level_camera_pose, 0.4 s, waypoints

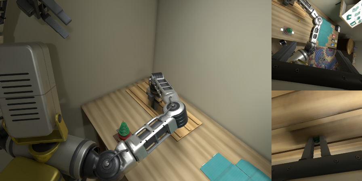R 112 733 722, 0 100 0, 58 0 -82, 17. L -203 173 486, 68 70 -19, 42 -59 -69, 110. Base. Camera 754, 0 64 77, 100 0 0
R528683430500600500558500418017 L449543371568570481542441431110 B500500500

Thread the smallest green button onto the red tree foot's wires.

R526674428500600500556500417011
